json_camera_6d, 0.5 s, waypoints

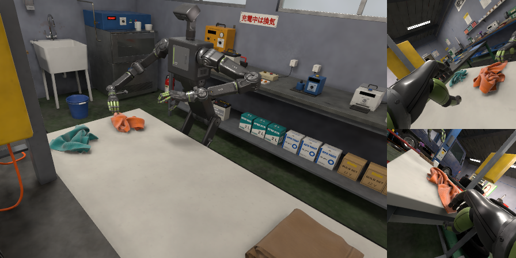R -543 -115 1701, 15 99 -9, 32 -13 -94, 39, tips 15 18 124, 21 72 125, 5 73 126, -13 70 122, -27 91 109. L -163 -139 1381, -70 62 35, 71 58 40, 62, tips 15 -8 124, 21 -86 125, 4 -86 125, -13 -86 122, -27 -86 110. Base. Camera 1549, 8 -88 -47
{"right": {"position": [-0.543, -0.115, 1.701], "rotation": [0.937, -0.109, 0.333, 0.319, -0.129, -0.939], "gripper": 0.039, "thumb": [0.015, 0.018, 0.124], "index": [0.021, 0.072, 0.125], "middle": [0.005, 0.073, 0.126], "ring": [-0.013, 0.070, 0.122], "little": [-0.027, 0.091, 0.109]}, "left": {"position": [-0.163, -0.139, 1.381], "rotation": [-0.046, -0.528, 0.848, 0.709, 0.581, 0.400], "gripper": 0.062, "thumb": [0.015, -0.008, 0.124], "index": [0.021, -0.086, 0.125], "middle": [0.004, -0.086, 0.125], "ring": [-0.013, -0.086, 0.122], "little": [-0.027, -0.086, 0.110]}, "base": [0.000, 0.000, 0.000]}

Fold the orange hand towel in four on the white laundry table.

{"right": {"position": [-0.542, -0.116, 1.697], "rotation": [0.936, -0.110, 0.333, 0.319, -0.129, -0.939], "gripper": 0.032, "thumb": [0.015, 0.017, 0.124], "index": [0.021, 0.064, 0.125], "middle": [0.004, 0.063, 0.125], "ring": [-0.013, 0.063, 0.122], "little": [-0.028, 0.091, 0.109]}, "left": {"position": [-0.163, -0.139, 1.381], "rotation": [-0.046, -0.528, 0.848, 0.709, 0.581, 0.400], "gripper": 0.063, "thumb": [0.015, -0.009, 0.124], "index": [0.021, -0.086, 0.125], "middle": [0.004, -0.086, 0.125], "ring": [-0.013, -0.086, 0.122], "little": [-0.028, -0.090, 0.108]}, "base": [0.000, 0.000, 0.000]}
